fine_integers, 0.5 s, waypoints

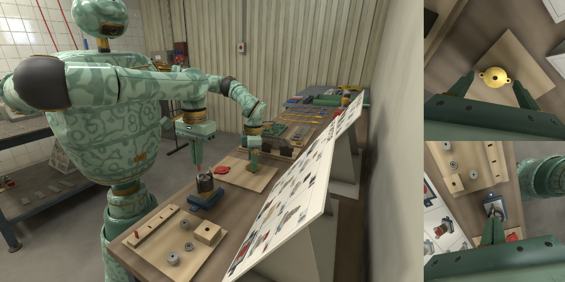R 458 -22 151, -1 -1 -100, -100 6 1, 2. L 518 236 38, 0 0 -100, 51 -86 0, 85. Base. Camera 811 -443 433, -53 76 -38, 83 56 -5
45784,-2206,15094,21472,-22763,9,175,51752,23580,3781,-30253,-8376,-24,8455,0,0,0

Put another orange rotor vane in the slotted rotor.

46113,-1393,13045,22201,-22219,10,0,51749,23538,3791,-30254,-8374,-21,8455,1,17,1
